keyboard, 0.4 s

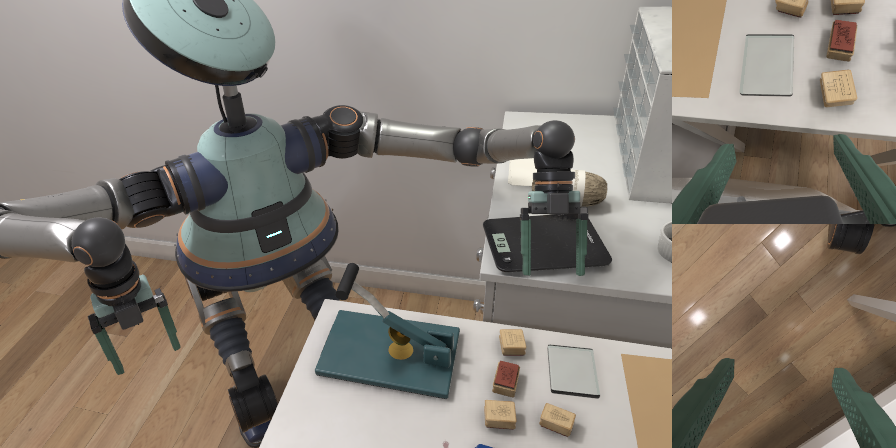R -370 684 623, 0 100 0, 88 0 47, 80. L 321 709 783, -6 83 -55, -99 -1 11, 80. Camera 816, -6 59 81, 100 10 0

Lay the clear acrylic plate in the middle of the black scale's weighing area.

L> d10 f45 s65 e6
